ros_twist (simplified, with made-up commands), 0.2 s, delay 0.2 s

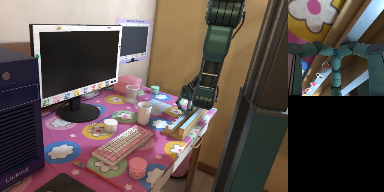R 114 -372 35, 0 0 -100, -94 34 0, 11, tips 0 -15 137, 11 6 138, -12 7 137. Base. Camera 188 798 548, 14 -92 -36, -98 -19 11

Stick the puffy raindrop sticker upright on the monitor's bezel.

twist: {linear: {x: 0.000, y: 0.000, z: 0.000}, angular: {x: 0.00, y: 0.00, z: 0.00}}
gripper: {position: 0.000}
thumb: {thumb_x: 0.000, thumb_y: -0.003, thumb_z: 0.005}
index: {index_x: 0.000, index_y: 0.000, index_z: 0.000}
middle: {middle_x: 0.000, middle_y: 0.000, middle_z: 0.000}
cmd_vel: {linear: {x: 0.000, y: 0.000}, angular: {z: 0.00}}
